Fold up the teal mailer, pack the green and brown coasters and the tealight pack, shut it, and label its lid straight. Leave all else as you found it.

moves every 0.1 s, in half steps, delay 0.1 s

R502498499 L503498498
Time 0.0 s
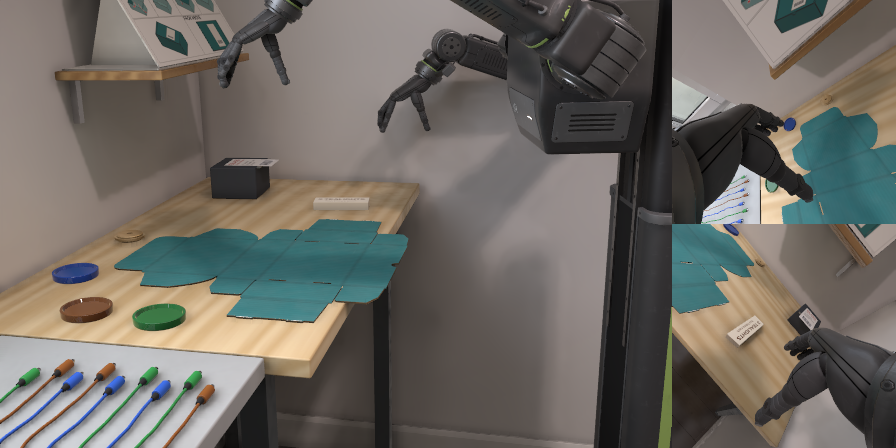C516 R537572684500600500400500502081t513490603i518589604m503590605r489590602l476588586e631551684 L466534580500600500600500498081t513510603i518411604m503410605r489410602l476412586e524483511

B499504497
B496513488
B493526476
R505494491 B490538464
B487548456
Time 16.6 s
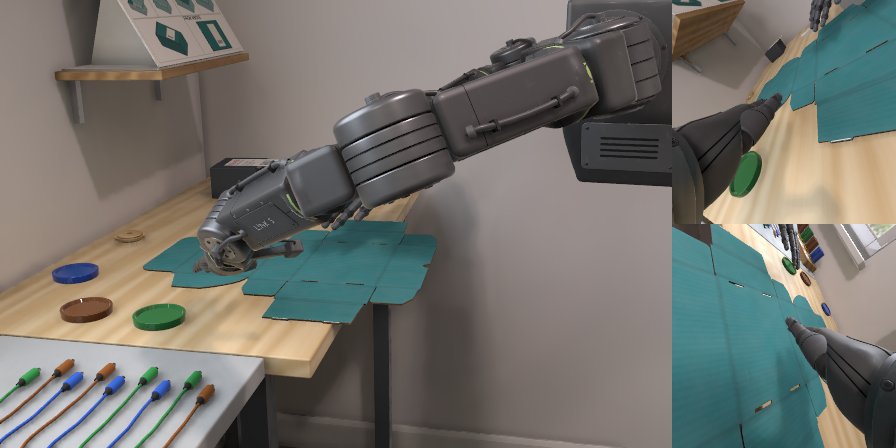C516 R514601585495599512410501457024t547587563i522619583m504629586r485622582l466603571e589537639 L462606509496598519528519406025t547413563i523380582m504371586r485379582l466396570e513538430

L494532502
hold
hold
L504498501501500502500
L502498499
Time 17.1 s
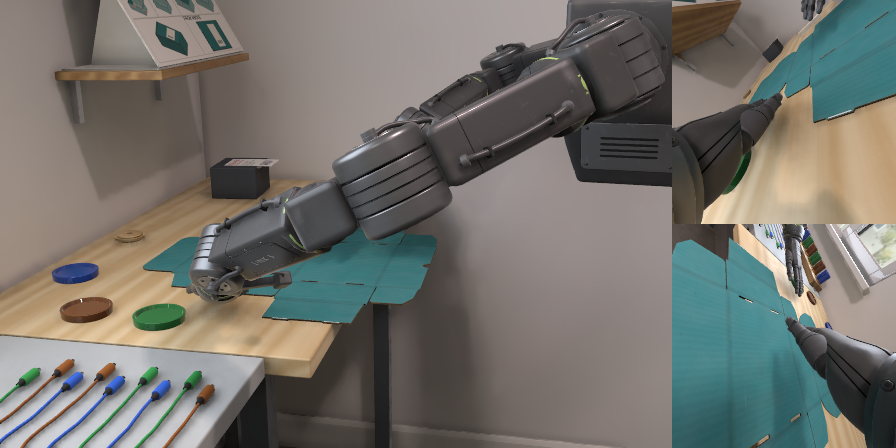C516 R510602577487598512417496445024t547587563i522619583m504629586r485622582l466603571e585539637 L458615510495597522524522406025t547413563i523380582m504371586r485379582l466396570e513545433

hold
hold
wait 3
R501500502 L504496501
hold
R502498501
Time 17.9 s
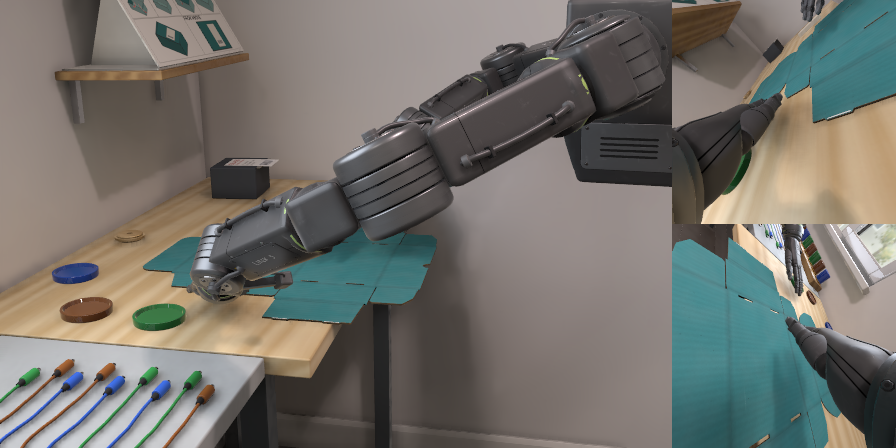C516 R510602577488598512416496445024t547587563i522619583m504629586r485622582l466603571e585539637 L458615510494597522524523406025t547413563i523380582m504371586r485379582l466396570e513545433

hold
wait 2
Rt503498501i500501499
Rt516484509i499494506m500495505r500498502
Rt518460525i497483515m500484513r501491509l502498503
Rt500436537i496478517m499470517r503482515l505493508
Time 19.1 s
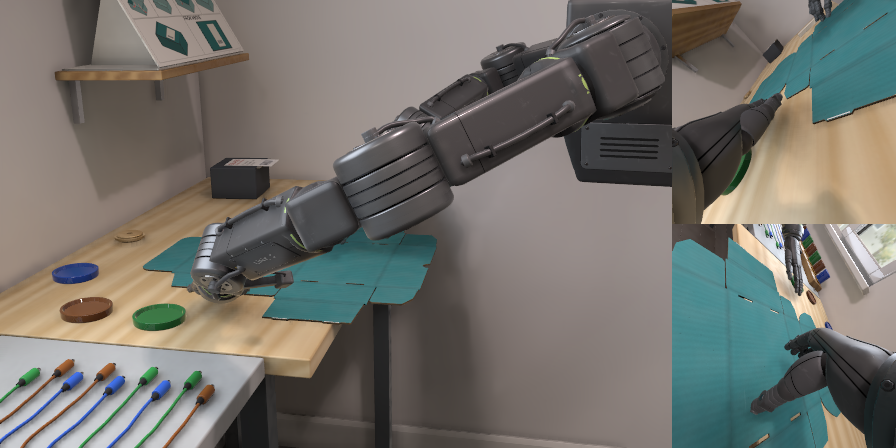C516 R510602577488598512416496445081t519493604i517589604m503591605r489592602l475589585e585539637 L458615510494597522524523406025t547413563i523380582m504371586r485379582l466396570e513545433

hold
hold
hold
R502518499500496500500t499501500
R504534499500494500500
R504542501
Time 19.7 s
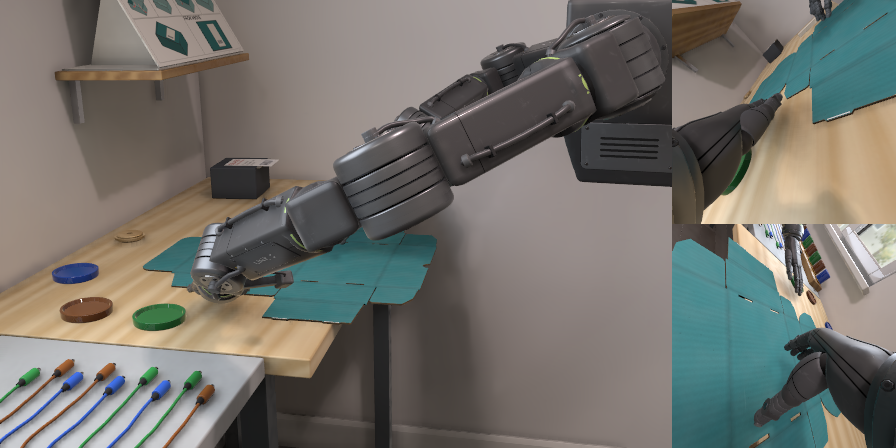C516 R510602577487598512417496445081t513489603i517589604m503590605r489590602l476588586e585539637 L458615510494597522524523406025t547413563i523380582m504371586r485379582l466396570e513545433

R504536501501496502500
R504526499501498510500
R508516498504498520500
R510508497506500529500
R510506499509500537500
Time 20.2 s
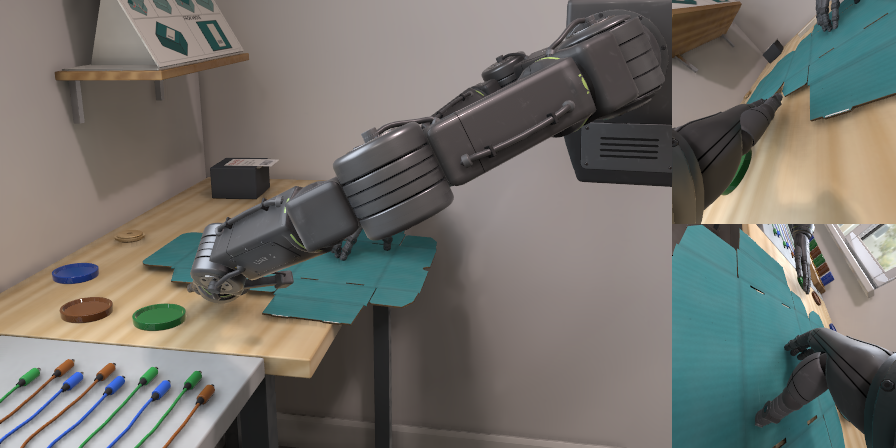C516 R510609577482598513419493442081t512489603i517589604m503590605r489590602l476588586e587544636 L458615509494597522524523406025t547413563i523380582m504371586r485379582l466396570e513545433

R511506501510500541500e546548499
R509506502510500541500t503501501i501500500 L498500509
R507506502506500527500t503502501m501499501 L492506538
Rt504502501 L484512573e471512565
R501506504500500506500 L479516600e465514587
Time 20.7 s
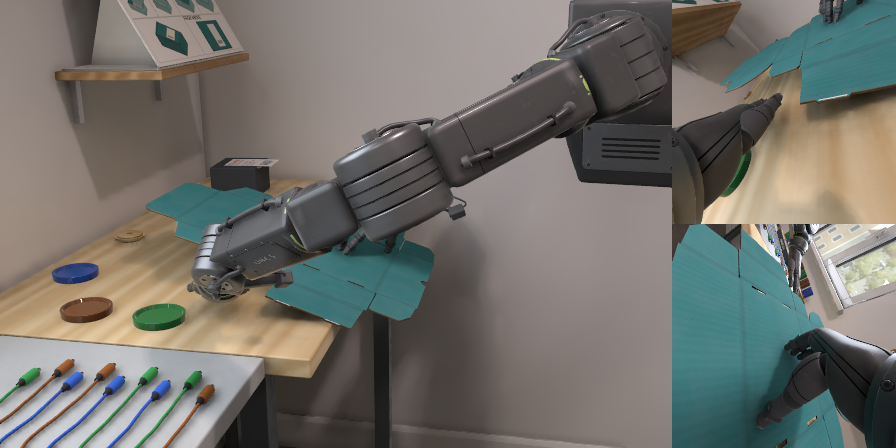C516 R511609577457588520423476441081t510489603i518589604m503590605r490590602l476588586e595553636 L458615511494597522524523406025t547413563i523380582m504371586r485379582l466396570e513545435

Rt505502501 L475512607
L475506609
Rm500498500 L473500610
Rt506502500 L473498610
R499508504498500499500 L476498605
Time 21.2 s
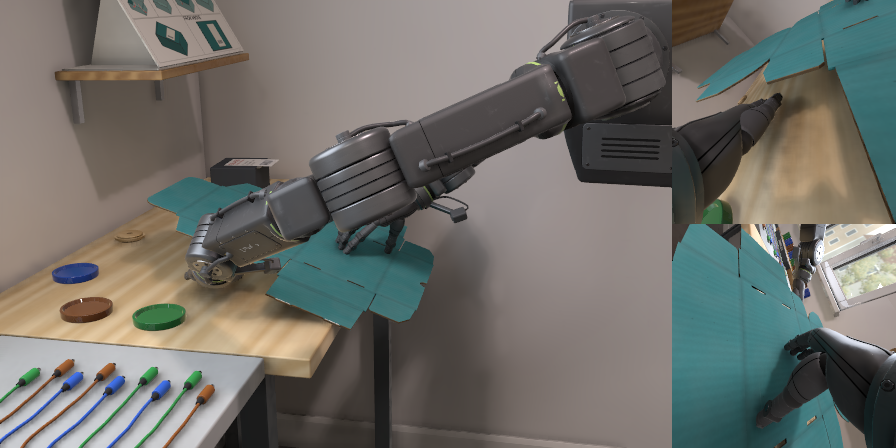C516 R511608577455587520423475441081t511489603i518589604m504590605r490590602l476588586e596554636 L452618534495597522524523406025t547413563i523380582m504371586r485379582l466396570e506549456

R497508505494500487500t506503501 L486498573
R493508504493500475500t507504501
R491508505490500465500t507504501m500497501
R490506503490500463500t507505501i499499500
R493500504490502463500t507506502
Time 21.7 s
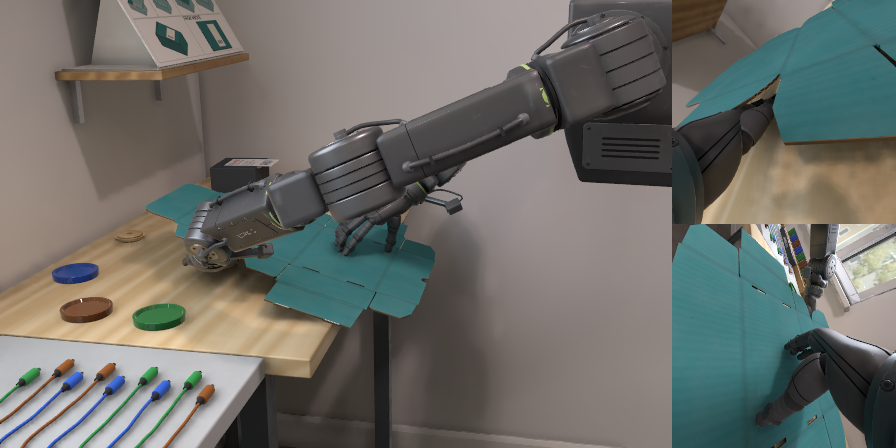C516 R511609577467593517421483441081t512489602i518590604m504591605r490590602l476588586e592549636 L449618548495597522524523406025t547413563i523380582m504371586r485379582l466396570e505551471

R495488504491502467500m500496501
R496460501493502477500t503503501m500496502
R500434500t497498500
R502442499t495496499
R504466499t495496499m500501499
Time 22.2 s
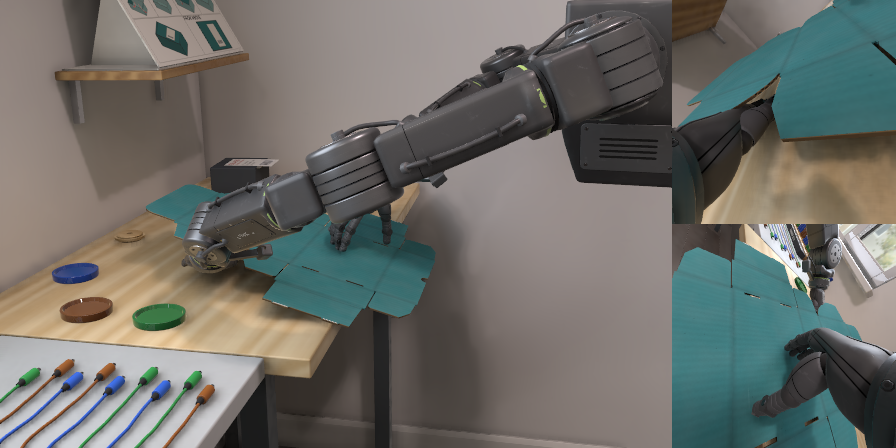C516 R510603578487598512418496442081t518494604i517589604m504588606r490590602l476588586e585539637 L449618548495597522524523406025t547413563i523380582m504371586r485379582l466396570e505551470

Rm500502499
hold
Rt499499500
Rm500501500
hold
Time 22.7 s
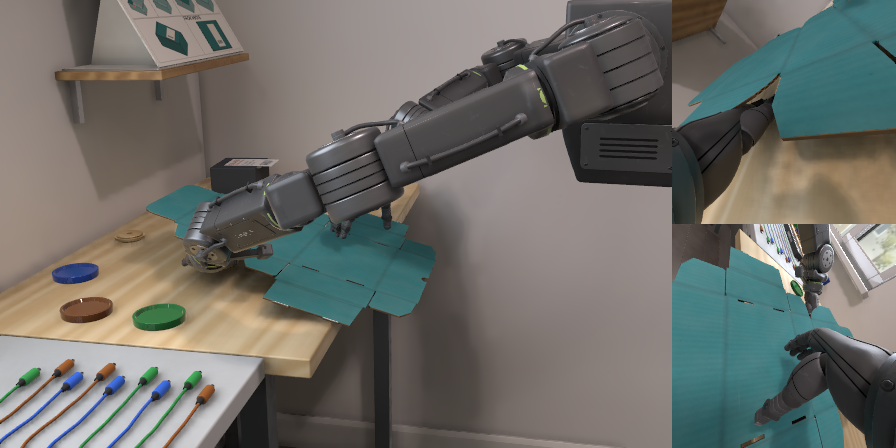C516 R510599578487598512418496443081t513489603i517589604m504589605r490590602l476588586e586536638 L449618548494597522524523406025t547413563i523380582m504371586r485379582l466396570e505551470

hold
R501500498
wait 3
Rt504502501i501503500
Rt528520501i502511495m500507499r500503499
Rt548546491i503522488m500516496r499510496l498503498
Rt545568474i504526481m500527489r497521490l495508494
Rt514575461i503518486m500530483r497523486l491514487
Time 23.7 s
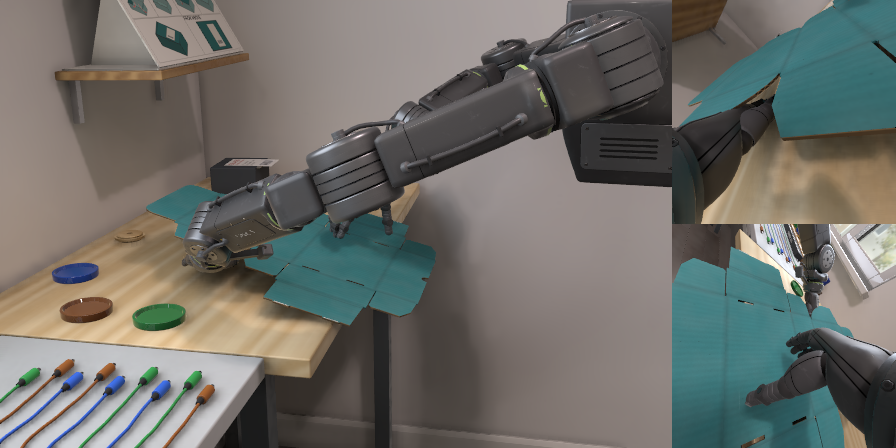C516 R510599577487598512418496443079t540507604i519600599m504597604r489593601l476589585e585536638 L449618548494597522524523406025t547413563i523380582m504371586r485379582l466396570e505551470

Rt489556467i502509491m500519488r497516489
Rt482531481m500510492r498508493
Rt491511493i501503497m500505496r499507493
Rt495505497m500504496l499502497
R506504492496506501500t495503499i500503497l499502497
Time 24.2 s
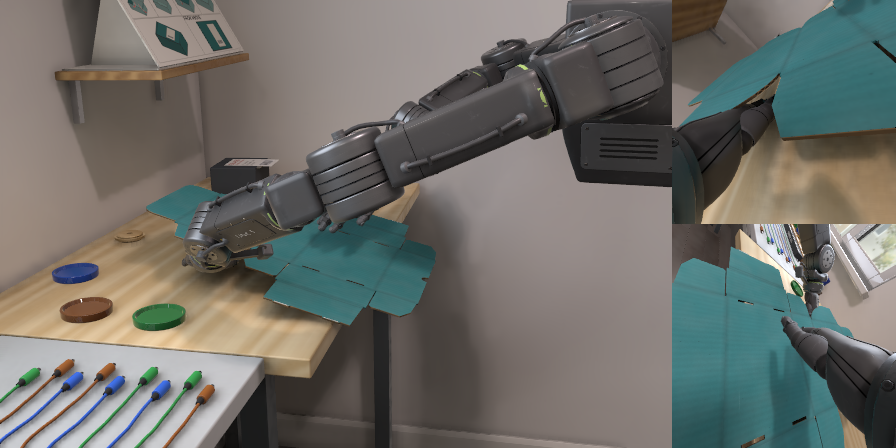C516 R510599577487598512418496443025t551584564i522617586m503627588r485618586l468601574e585536638 L449618548494597522524523406025t547413563i523380582m504371586r485379582l466396570e505551470

R510514478490520503500i500502497m500501498e501524496
R513524467484532502500i500502497m500501498
R514528463480538504500
R515530465479538506500i500503496
R514532469479538506500
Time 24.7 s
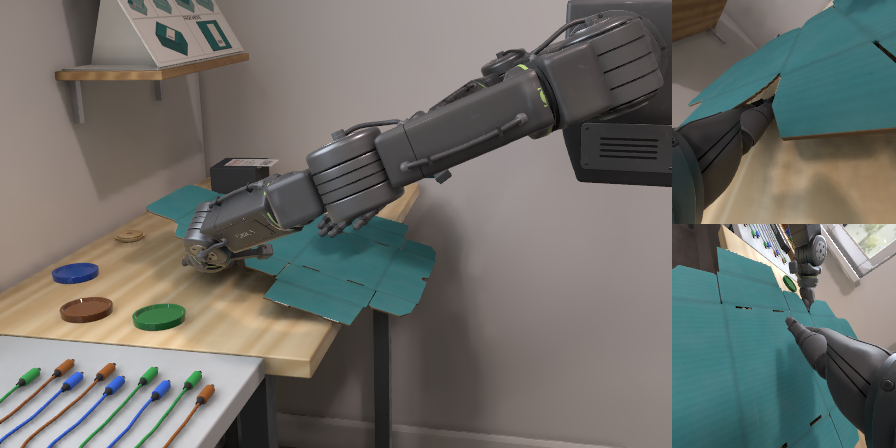C516 R512603573488599505410491457023t547587562i522619584m503627589r485621582l467601574e586543636 L449618548494597522524523406025t547413563i523380582m504371586r485379582l466396570e505551470

R513536473483532505500
R510538478488522503500
R508540483494512502500
R505540488
R504540493
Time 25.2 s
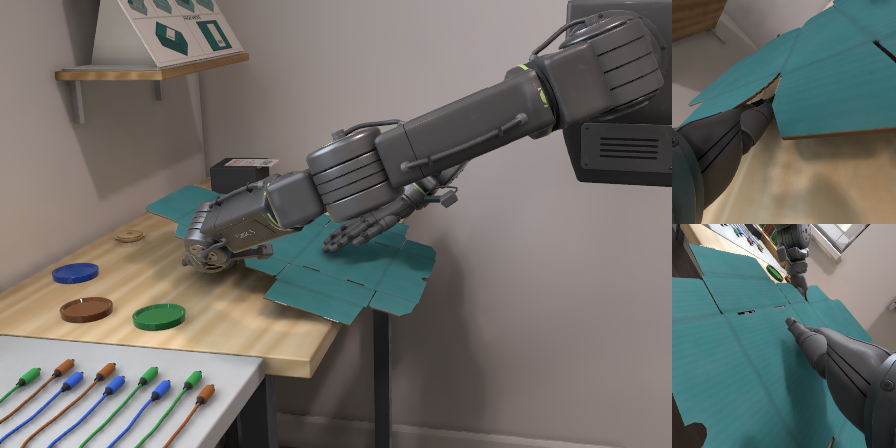C516 R514610567485599497404485478023t547587563i522619583m503626589r485621582l467601574e588555632 L449618548494597522524523406025t547413563i523380582m504371586r485379582l466396570e505551470

R503542497
R504544499m502501499e497516490
R504548499
R504542499i501500499
R504530499i501496504m503498501
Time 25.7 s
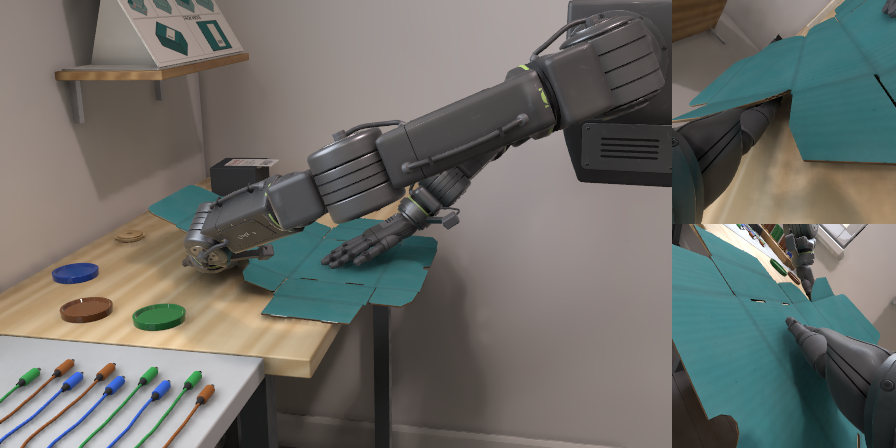C516 R514619566482598496404482480027t547587563i522622580m502632581r485623580l467601574e589560630 L449618548494597522524523406025t547413563i523380582m504371586r485379582l466396570e505552470

Ri501496504m504497504
Rm504496505r500497504
Ri501495505m505495505r500496505l500501498
Ri501495505m505495506
Ri501494505m505494506r500495506l499501498 L501482504498504501500
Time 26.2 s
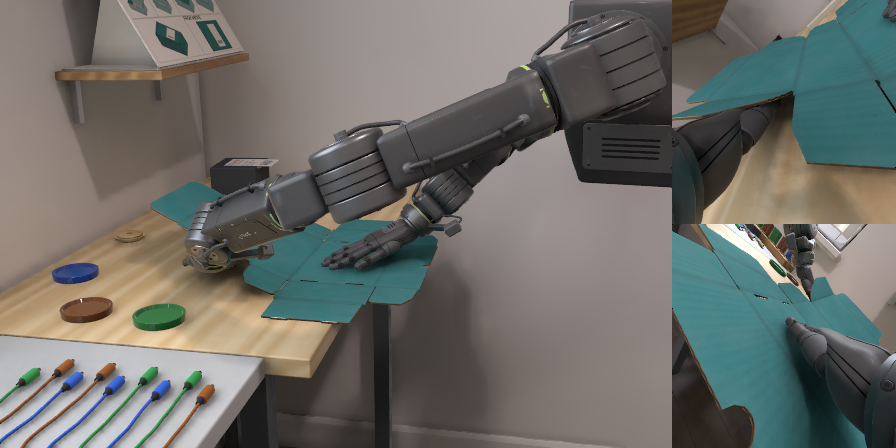C516 R514621566479598496404479480028t547587563i522623578m502633580r485625578l467603573e591562630 L449618548494597522524523406025t547413563i523380582m504371586r485379582l466396570e505552471

Rl499501497 L501454512496508499500e487464506
Ri501494505r500494507l499501497 L511428516494512500500e480442495
Ri501493507m505493506l499501497 L523414514491512498500e480428483
Rm505492508r500492510l499501497 L539414505487512498500t500499499e480420474
Ri501493508m505491510r500491510l499501497 L549418496482512497500e484412473
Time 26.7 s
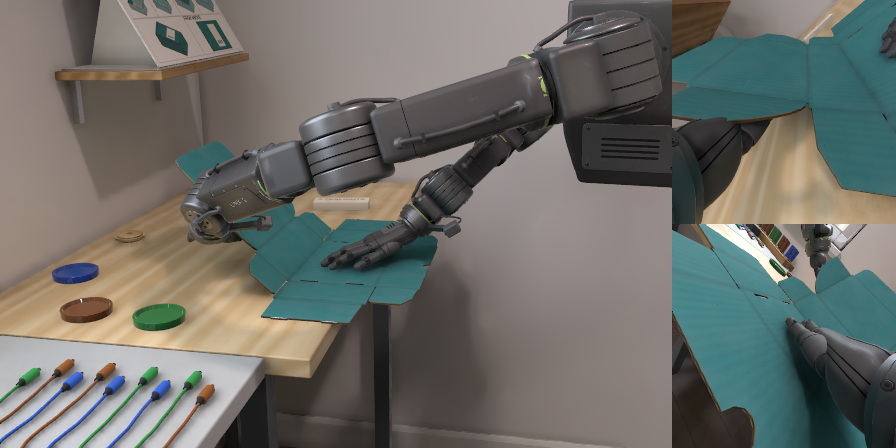C516 R514621566479598496404479481028t547587563i523623576m503633578r485625577l467603572e591562630 L451606550496598519518519403025t546413563i523380582m504371586r485379582l466396570e502543469

Ri501493509r500492510l499501496 L555426488477512494500
Ri501492509m504491511r500491510l499502495 L560434483474510489500t501500500
Ri501492509m504490511r500490511l500501497 L565442479473510485500
Ri501492510m504490512r500489512l500499502 L566452477473512479500
Ri501492510m504490512l501499503 L566466477474514474500t502501500
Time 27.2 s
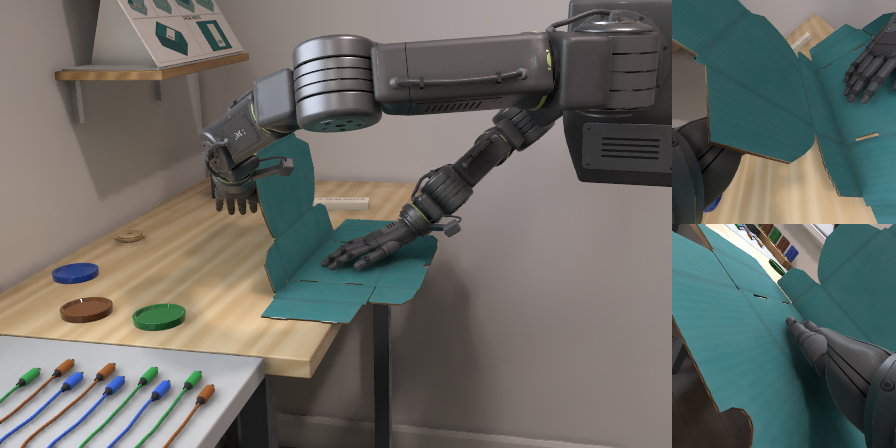C516 R514621566479598496404479481028t546587563i523623577m504632579r486624578l466605568e591562630 L464591547503600502510501401024t546412562i523380582m504371586r485379582l466396570e500525464

Ri501491510m504489513r499489512 L565482479477516469500e501476510
Ri501492509r499489512l500499501 L561496480479516469500e499490517
Ri500491509 L556506484478518467500
Ri500491509m504489513 L549518484479520469500
Ri500491510m504488513 L542526486480522468500
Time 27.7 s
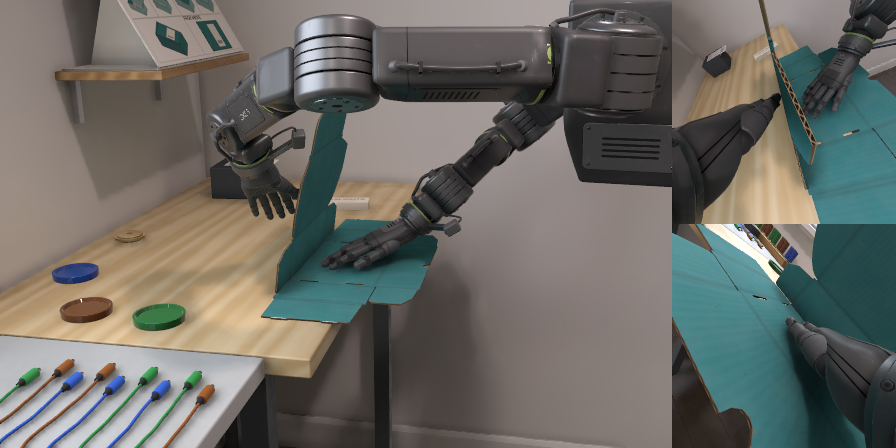C516 R514620566478598496404478480027t546587563i523622579m504632581r485624580l466603571e591562630 L479588542525595482496483402024t545412562i523380582m504371586r485379582l466396570e500520465

Ri500491509m504488513 L534534488484522467500
Ri500491510m504486515 L526538490490522465500
Ri500490510m504485515r499489510 L524540491494518473500t502501501
R506522498m504484516 L530536489498510484500
Ri500490510 L529528492498502494500t499500500
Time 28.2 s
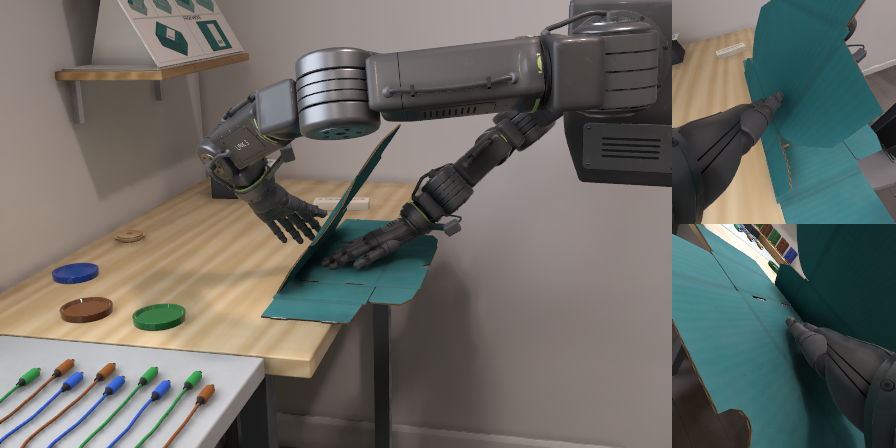C516 R514620566478597496405478480026t546587563i523621580m504631583r485622581l466603571e591562630 L486596539543585469476478406026t549413562i523378580m504371586r485379582l466396570e500529474

Rm503484515r499488511 L519516494t498499500
Ri500490510 L498498501499498504500m501500500
Rm504483515r500488511 L475480507501496510500i499502502e498482507
Rm504484515 L460464512504490520500e497468497
Ri501490509m504483515 L460456512508484527500m500501501e496456480
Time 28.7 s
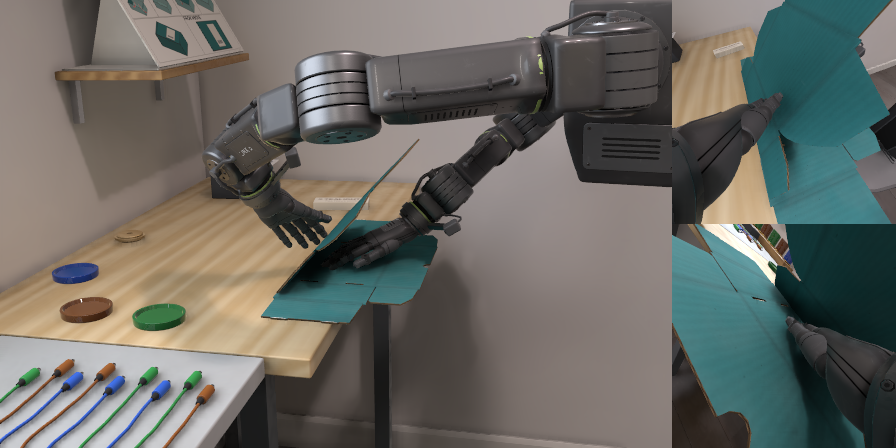C516 R514620566478597496405477480025t546587563i522620581m503630584r485621582l466603571e591562630 L487596539541586470478478405025t547413562i523379581m504370585r485379582l466396570e500530473

Rr500488511 L462456511511480532500
L463460510516478535500t501500500
Rm504483515 L456472515518478534500i500499499
Ri501490509 L449484517520482534500
Rm504482515 L441498519522484533500t499500500
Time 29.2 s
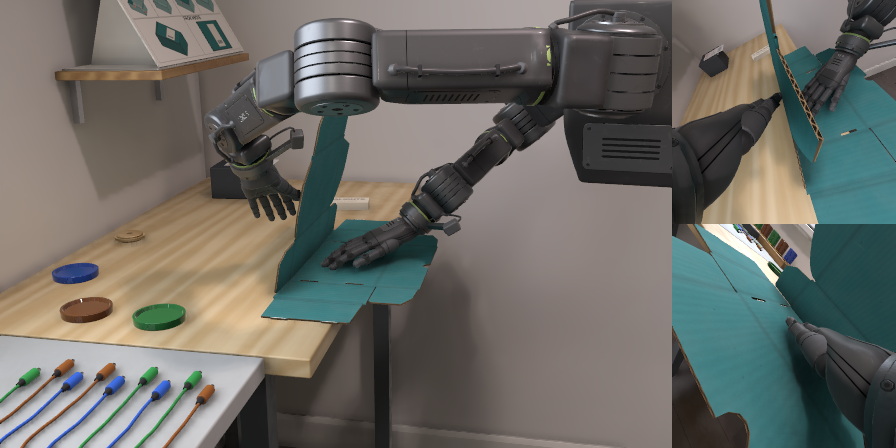C516 R513620566478597496405477480025t546587563i522620582m504630584r485621582l466603571e591562630 L477588542522596485499485401024t547413562i522380582m504371586r485379582l466396570e500521466

Rm504482516 L437508520523484531500t501501500e500504494
Ri501491509 L439522520524486526500t501501500e499520498
Rr500489510 L443534518523488521500t501500500
Ri500491509 L446546515523490514500
Rm504481516 L446550515522492512500
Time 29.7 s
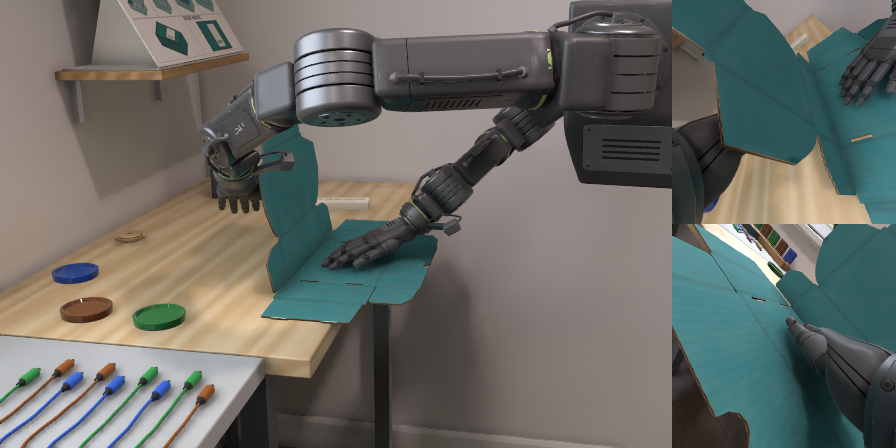C516 R513620566478597496405477480025t546587563i523620582m504630584r485621582l466603571e591562630 L463592547503600503511503401025t547413562i522380581m504371586r485379582l466396570e500523464

Ri500491509 L451554510521492508500
L457558502521492507500
Ri501492508m504481516 L472546475518492505500
Rm504481517r501490510 L492522436
L509496400e516492402
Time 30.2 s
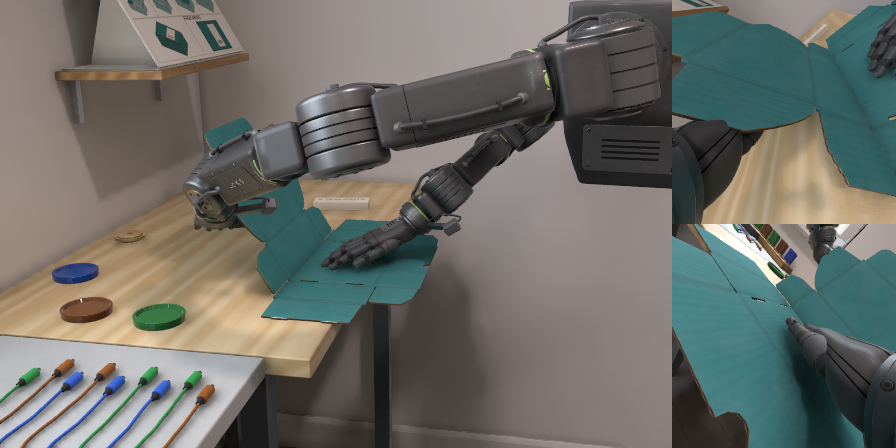C516 R513620566478597496405477480025t546587563i522620582m504629585r485621583l466603571e591562630 L454602549498598517516518403025t547413562i522379581m504371586r485379582l466396570e501538465

L520482380e519476391
Rr500490509 L522478375
Ri500492507m503480517 L524480372
L518482397
L511490438
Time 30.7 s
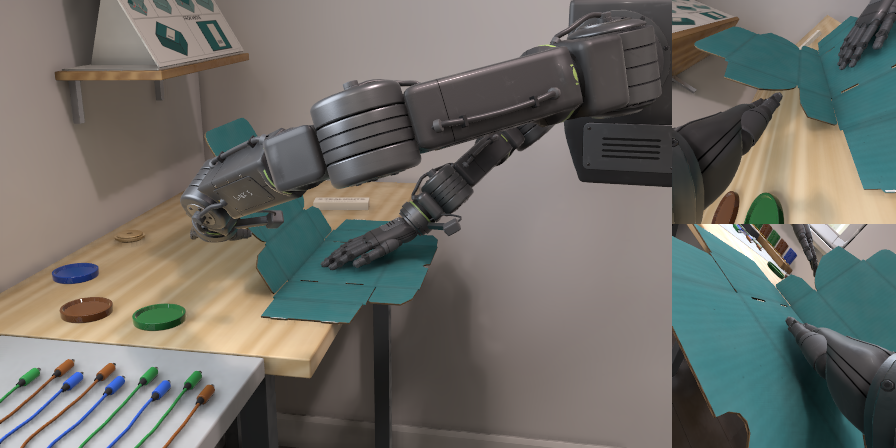C516 R513620566477597496405477480025t546587563i523620582m504630585r485621583l466603571e591562630 L457599521495598520517520404025t547413562i522380581m504371586r485379582l466396570e507535441

Rr500491509
Ri501492508
Rm504479517
Rr501491508
Ri501493507m504480516
Rm504479516r501492508
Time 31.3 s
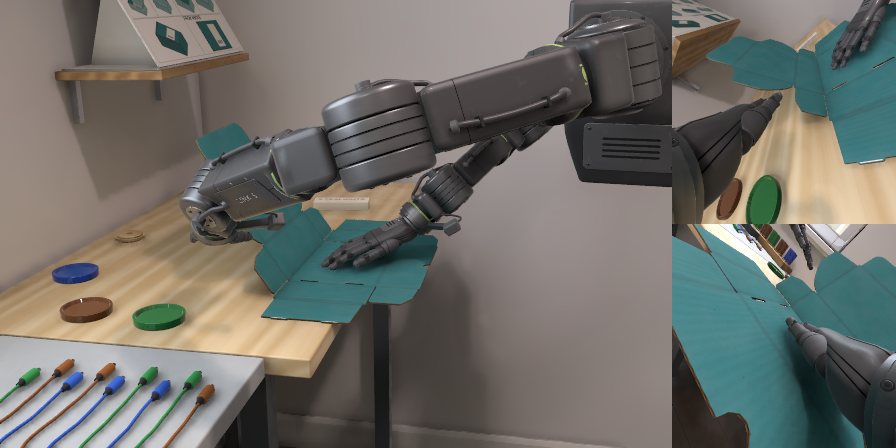C516 R513620566477597496405477480025t546587563i522620582m503629585r485621583l466603571e591562630 L458598516496598520516520403025t547413562i522380581m504371586r485379582l466396570e510534435

L499502502
Rm504479517
Rm504480517r500492508
Ri500493507
Rr500492507
Rm504478518
Ri501494507
R508516500e484486496 L500492500e499488502
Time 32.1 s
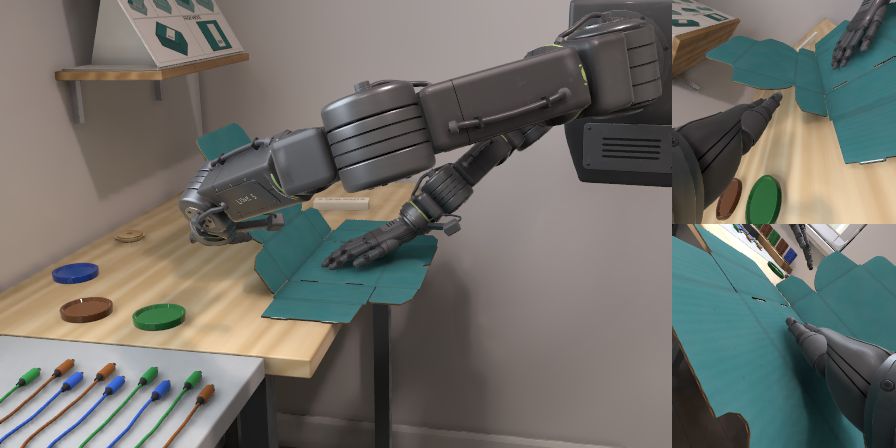C516 R513620566478597496405477480025t546587563i522620582m504630584r485621582l466603571e591562630 L458598516496598520517520403025t547413562i522380581m504371586r485379582l466396570e509534435

R508500500r501491508e484470496 L500476500e499472502
R508480500i500491508m504477519r501491508e482452497 L498456501e499456502
R508460500i500495505m503478517r500492508e485442498 L501440502e500446500
R508448500i500498501m502481514r500496504e487438499 L504434501e500444500
R504444499i500503497m500485510r500504497e489438499 L504438499e500444500
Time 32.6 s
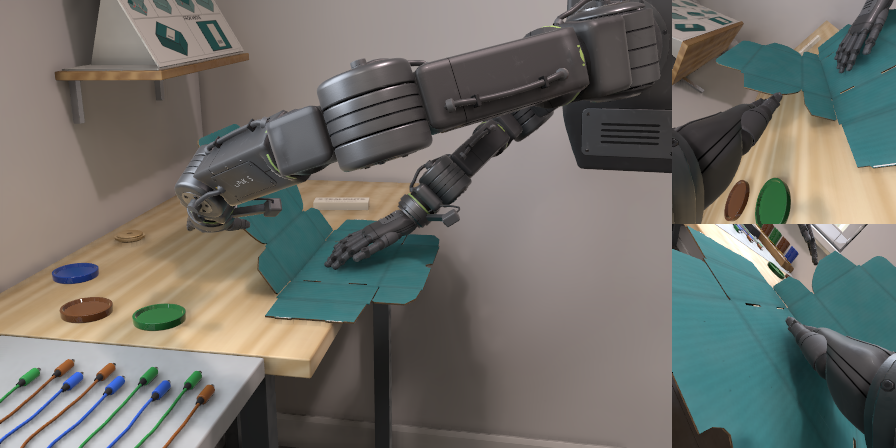C516 R514616566481598496404481480017t546587563i523613589m506620594r486613589l466603571e590556630 L457592516497598520517520403025t547413562i522380581m504371586r485379582l466396570e509528435

R502444499i500505495m500497502r500507493e492440500 L504442499e499446502
R502450499i500506494m498514490r500507493e493446498 L502450499e497450505
R502464501m497517488r499505495e497454497 L502464501e498460507
Rm497515488
Rm499509492
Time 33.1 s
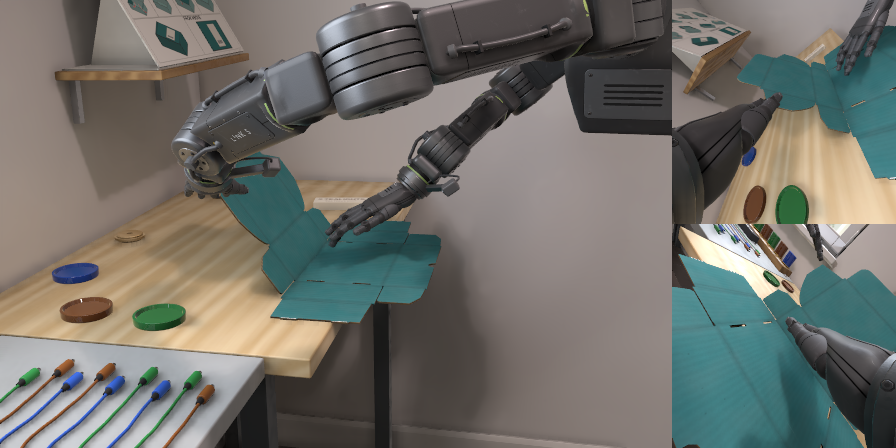C516 R514604566484599497403484480019t546587563i523620582m505618595r485620583l466603571e589543629 L458579516496598520516520403025t547413562i522379581m504371586r485379582l466396570e509516435

R502500499m500506493
Rm500504496
hold
hold
R502466499 L544498494491490498500
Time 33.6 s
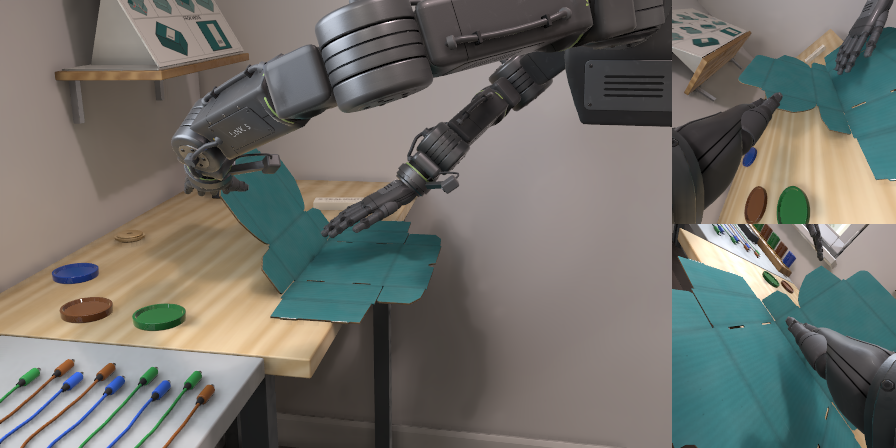C516 R514604566485599497403484479025t546587563i523620582m504629586r485622582l466603571e589542629 L458579516497598520516520403025t547413562i522380581m504371586r485379582l466396570e509515435

R502438501 L586500488484480494500
R501428504500496500500 L618498483479472492500
R500440506502490499500 L628498482479472492500e517442466
R493458510504482499500 L627498484479472492500e522478462
R491476513503476497500 L623502486479472493500
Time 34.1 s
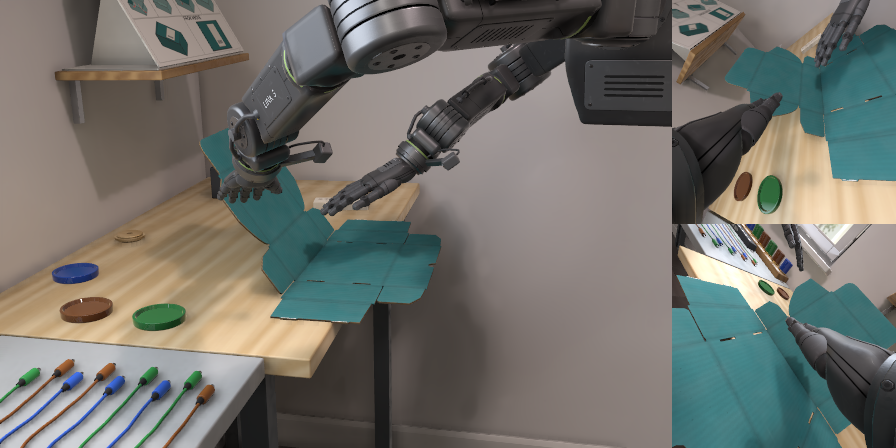C516 R514593566485599497404485477025t546587563i523620582m504629586r485621582l466603571e588536632 L475579513498600508531508405025t547413562i522379581m504371586r485379582l466396570e512504429

R490492515503474497500 L619510487489480497500
R490500515503472497500e486458510 L616516490503490503500
R490504517503470497500 L614526492519502507500
R490506517505468496500 L611532495529510513500
R488508518505470496500 L610536498535514513500
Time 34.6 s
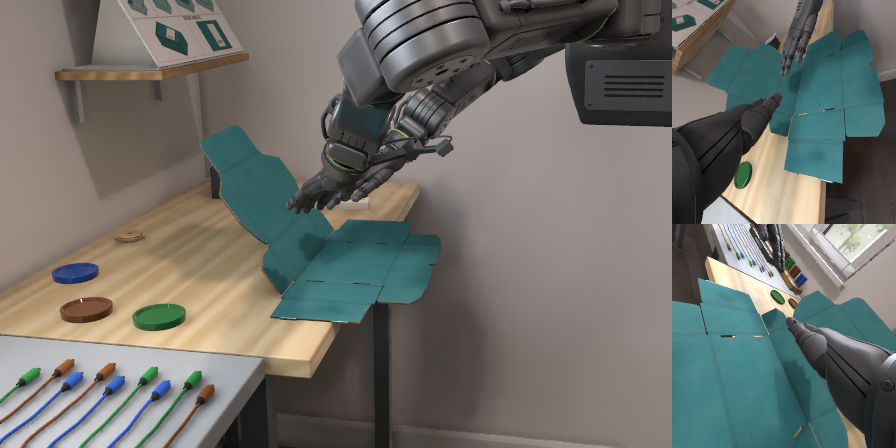C516 R512591569487599497409487460025t546587563i523620582m504629586r485621582l466603571e586527635 L499581510499600502543502410025t547413562i522379581m504371586r485379582l466396570e520509419

R488508518505470496500 L607540503535514515500
R488508518503470497500 L601550512531510512500
R490508515503470497500 L597558526524504512500
R490508515505470496500 L589566543519498509500
R488508518506470498500e453444480 L581570556514494506500e500606550
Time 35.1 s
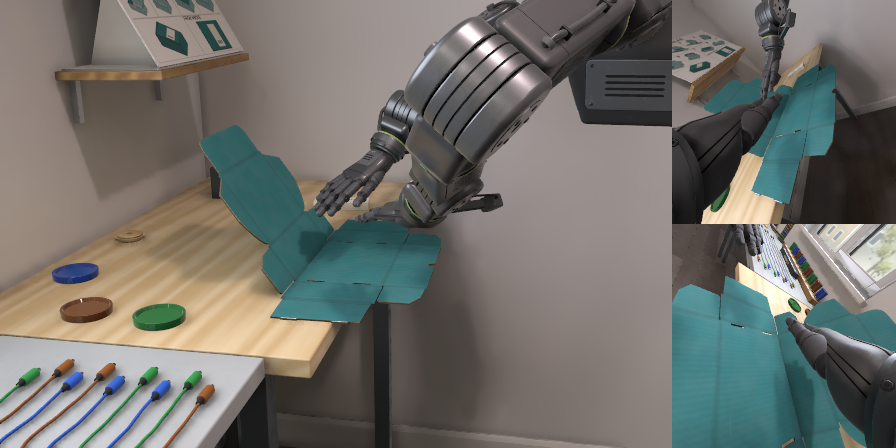C516 R509593573491600498423492437025t546587563i523620582m504629586r485621582l466603571e580517635 L524592513489595528534530411025t547413562i522379581m504371586r485379582l466396570e530523413

R488508518506470498500e464462483 L576574561512492505500e502610564
R490508515506470498500 L575576564512492505500e512610569
R493508510505470496500 L575576564512492505500
R494508508503470497500 L575576564512492505500
R493514506503472497500 L570578563512490505500
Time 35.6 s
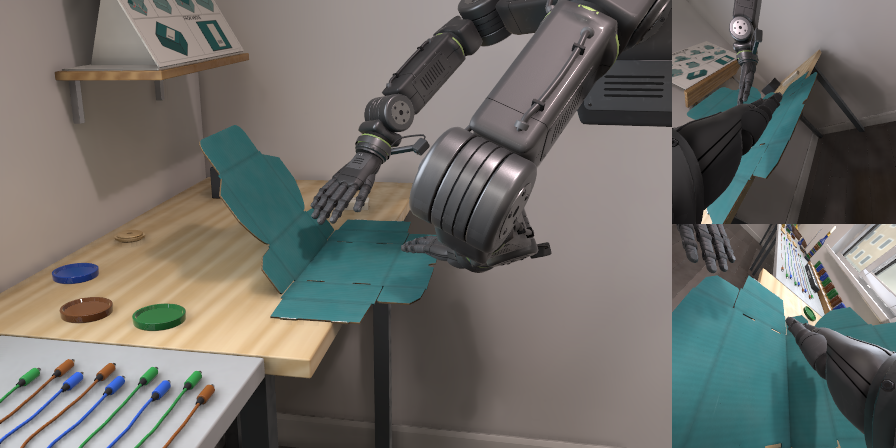C516 R507595577493600501440496420025t546587563i523620582m504629586r485621582l466603571e573512632 L541609526483592537537540416025t547413562i522379581m504371586r485379582l466396570e532548426

R491524507503474497500 L562582563510490505500e551588577
R487540504502482499500 L540590559e541572578
R484552501502488499500 L515592552e529554573
R487540499 L501566533e516532549
R494520500 L500532515500500500500
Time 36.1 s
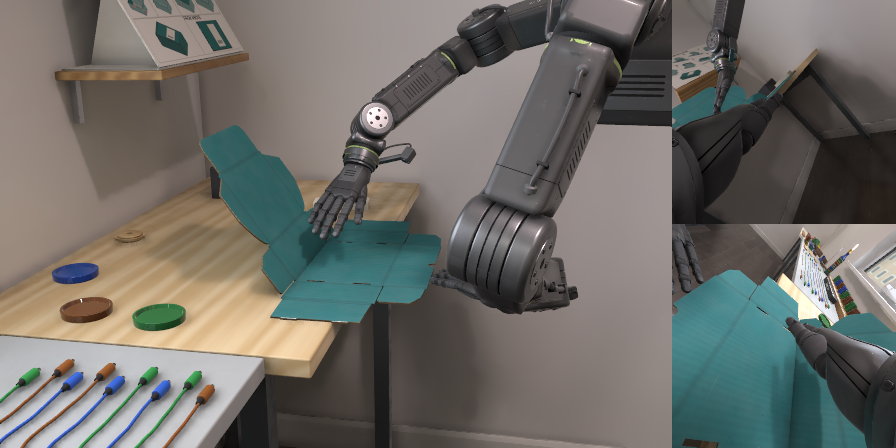C516 R504602578495600501455499411025t546587563i523620582m504629586r485621582l466603571e572522628 L552628541478588541541547422025t547413562i522379581m504371586r485379582l466396570e542566443

hold
hold
hold
hold
hold
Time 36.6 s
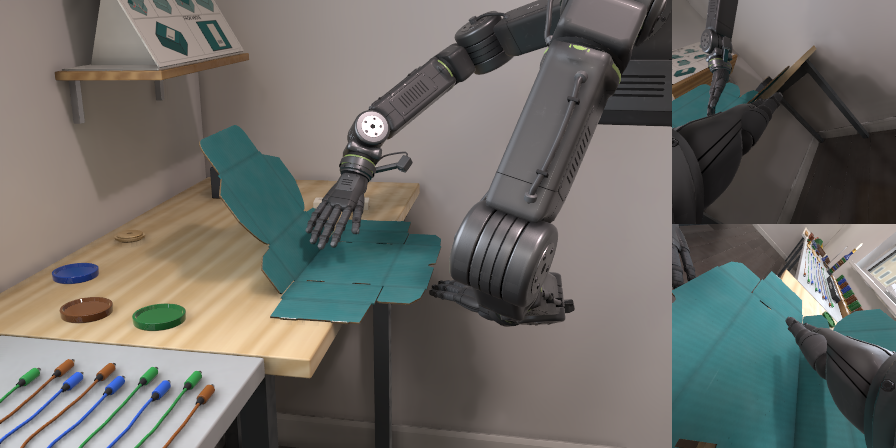C516 R503605578495600502455499410025t546587563i523620582m504629586r485621582l466603571e571524627 L551632542478588541541547422025t547413562i522379581m504371586r485379582l466396570e543568446

Rt504498500i499500500 L500500500
Rt520481508i498497503m500497502r501500500
Rt525453522i496493506m500495503r502497502l502501500
Rt507426532i496491507m500486505r503494504l504502499
Rt469412526i497493505m500486503r503494503l506502499
Rt446426509m500491500r503493503l506501499
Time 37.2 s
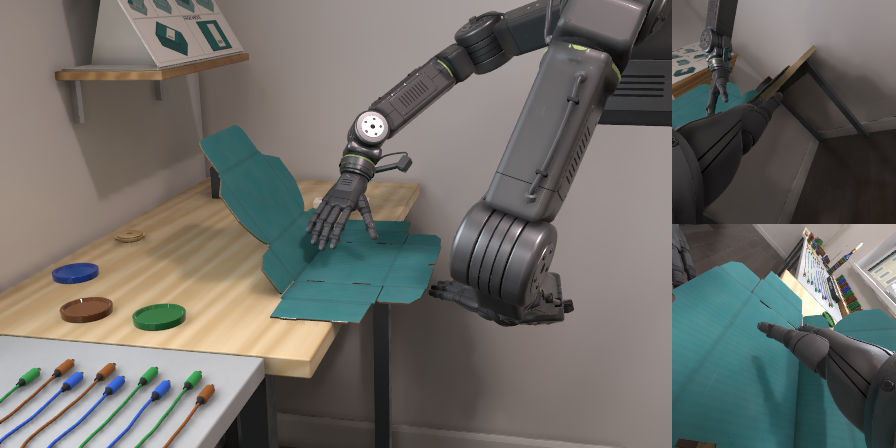C516 R503605578495600502455499411047t569560576i520616586m504625589r486620583l467604571e571524627 L551632543478588541541547422025t547413562i522379581m504371586r485379582l466396570e543568446

Rt455452494m500495499
Rt475476490
Rt490490493
Rt498496497
Rt500499498
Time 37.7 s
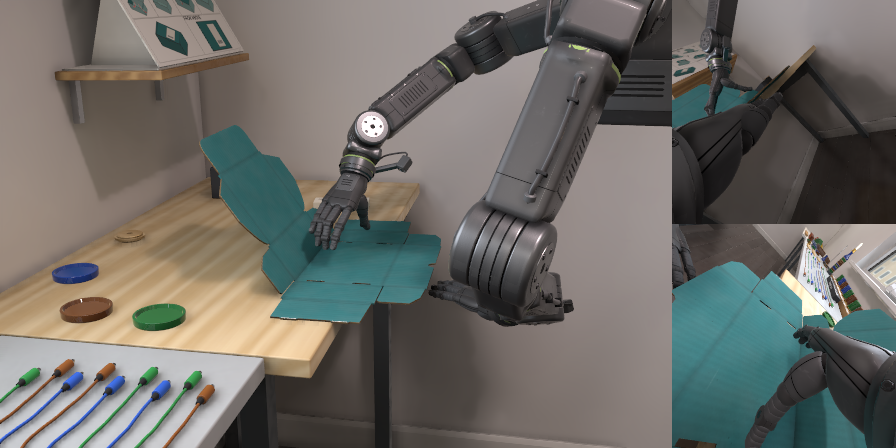C516 R503605578495600502455499411081t515469591i518611589m504610591r490611587l474605570e571524627 L551632543478588541541547422025t547413562i522379581m504371586r485379582l466396570e543568446

R501502498t498505504i500494505m499495505r500494505l502496505
R501510498t497511508i500488509m499489509r500489509l502492509
R502512499t498511508i500487509m500488509r500488509l502491509
R502508499t499508505i500487508m500487508r500488508l501490509
Rt500505503i500489507m500489507r500488507l500490508
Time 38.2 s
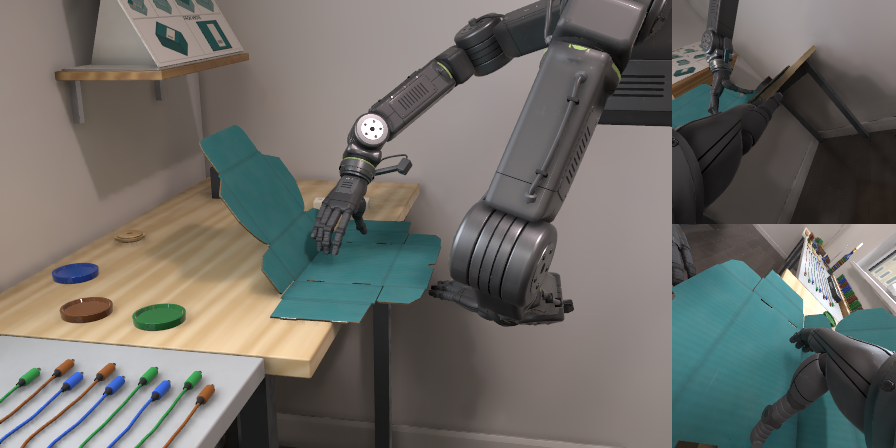C516 R503606578495600502455499410081t513477596i518600597m503601599r490602595l476598578e571525627 L551632543478588541541547422025t547413562i522379581m504371586r485379582l466396570e543568446

Rt500503502i500495503m500495503r500495503l500495504
Rt500504503i500495503m500496503r500495503l500496503
Rt500506503i500497501m500498501r500498501
Ri500498500m500499500l500498501
Rt500509502i500493502m500495500
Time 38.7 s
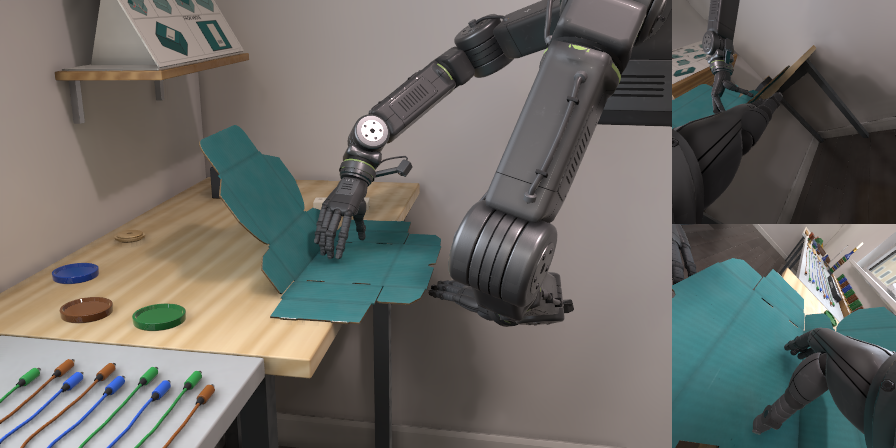C516 R503607578495600502455499411081t513485601i518589604m503591605r490591602l476589585e571525627 L551632543478588541541547422025t547413562i522379581m504371586r485379582l466396570e543568446

Rt500524503i499485503m500491501 Lt504502501i500501501
Rt501538502i499480504m500488502 Lt518516507i499503503m500502502
Rt501533500i499484502m500491501 Lt525542520i497506506m500508504r502503502l502500500
Rt501526499 Lt509570531i496508507m499513505r503506504l504499500
Rt501513500i500496500 Lt474587528i497507505m499512502r504506503l507499499
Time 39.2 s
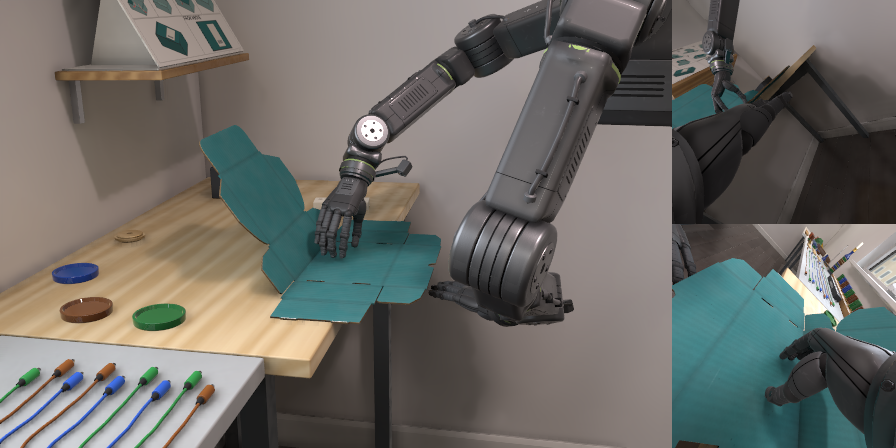C516 R503607578495600502455499411042t513520605i517570608m503579606r490590602l476588585e571525627 L551632543478588541541547421036t563427570i521382584m504374588r486380583l466396570e543568446

Lt447580510i498505503m500510500r503506503l506499499
Lt451551496r501504502
Lt472526490r500503501
Lt489510493
Rt498469500i501511498m500491499r500480501l501486506 Lt497504496
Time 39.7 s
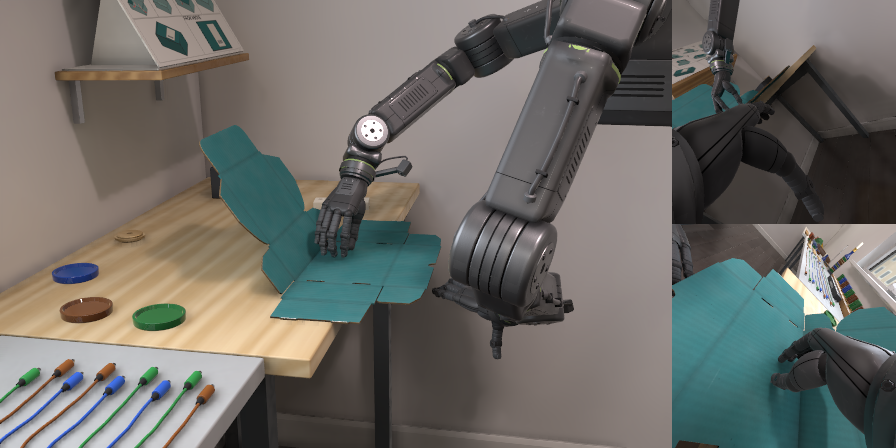C516 R503607578495600502455499411026t514533605i517566608m503577606r490590602l476588585e571525627 L551632543478588541541547421081t517527593i518390590m504389591r489388588l473395570e543568446

Rt498473500i501507497m500495499r500485501l501487506 Lt498501498
Rt499473499i501511497m500503499r500494500l501493504
Rt500482499i500512499m500512500r500508499l500504499
Rt500482498i500515499m500517500r500514499l500510495
Rm500512500l500509495
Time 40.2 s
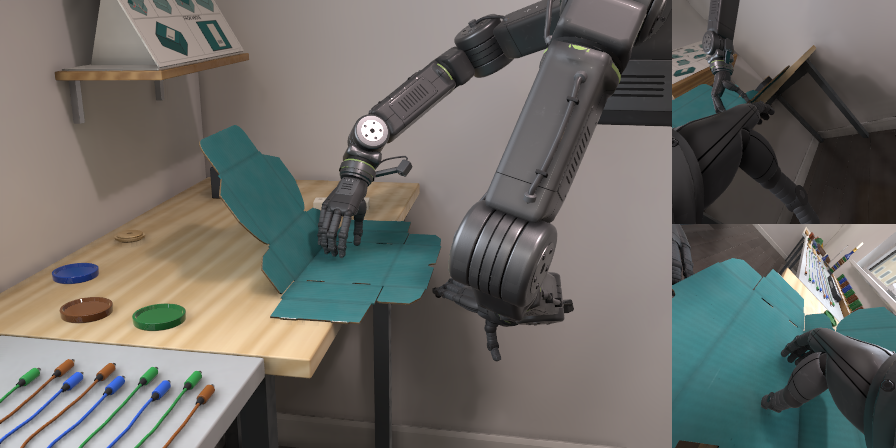C516 R503607578495600502455499411058t512505605i518576605m503575605r490578603l477577591e571525627 L551632543478588541541547421081t513531589i518390590m504390590r489389588l474394569e543568446

Ri500505498
hold
R504502499 L497498511
R508506500500498500500l499503498 L491498527
R511508501i500503499 L485498542500498500500
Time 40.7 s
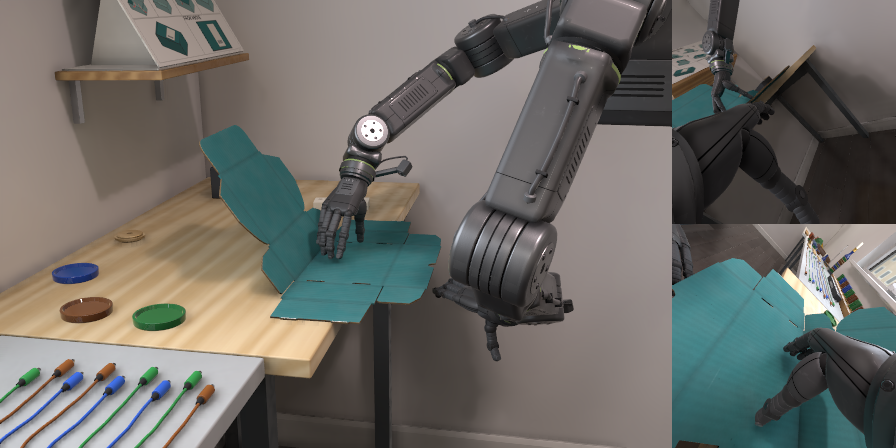C516 R503607578495600502455499411081t512489603i518586605m503590606r490590602l477585587e571525627 L551632543478588541541547421081t513531589i518390590m504390590r489389588l474394569e543568446

R511508503500498500500 L485500548
R509510502500498500500 L483498551
R506514500 L483498549
R504516499 L483498549500498500500
R504520499 L483498549e492506544
